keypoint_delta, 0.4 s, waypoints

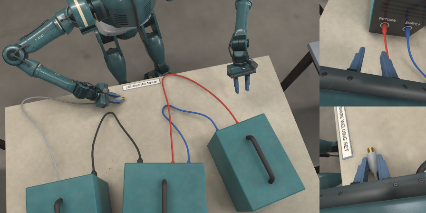R -231 1305 543, 68 72 10, 14 0 -99, 20. L 348 1153 524, 17 74 -65, -97 1 -25, 36. Base. Camera 1323, -2 93 36, 100 2 0

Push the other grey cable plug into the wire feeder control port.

R516408486502506450489505489 L500500500 B500500500
